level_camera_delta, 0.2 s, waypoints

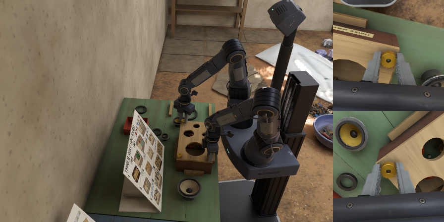R 102 1096 1325, 0 100 0, 78 0 -63, 24. L 219 1099 1042, 0 100 0, 3 0 -100, 24. Base. Camera 1209, 0 61 79, 100 -1 0

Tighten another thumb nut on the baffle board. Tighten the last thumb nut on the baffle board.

R500500500500500500514 L500499501500500500515 B500500500
